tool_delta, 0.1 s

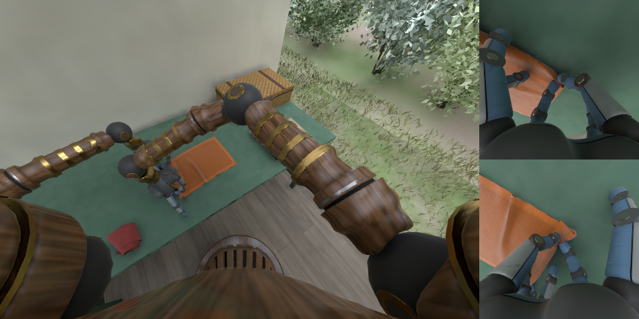R -285 727 302, 24 97 10, -89 26 -37, 2, tips 0 -9 180, 119 0 176, 0 13 180, -119 0 175. L -396 727 451, 22 97 9, -90 24 -37, 2, tips 0 9 180, 117 0 176, 0 -12 180, -118 0 176. Base. Head 0 56. Camera 1554, 0 83 55, 100 0 0

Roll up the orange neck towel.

R502507493494500500498t500512493i496500502m500482490r503500502 L502505494495501500498t500490494i499500500m500518490r502500501 B500500500
